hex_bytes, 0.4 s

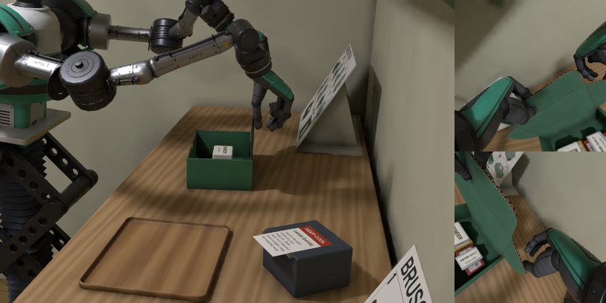R 94 353 1254, -17 98 7, 92 14 38, 15, tips 15 32 124, 24 62 125, 6 62 125, -10 40 66, -21 39 59. L 77 271 1431, 18 98 -1, -98 18 3, 0, tips 16 -37 124, 25 -49 125, 8 -49 123, -10 -43 56, -22 -41 51. Base. Camera 533, 1 32 95, 100 -2 0

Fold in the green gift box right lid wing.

8E862C85A69C7ED7CDF918028538008017B38028007A7802800800800800800800800800800800800800FFF800800800800800800800800800800800800800800800800800800
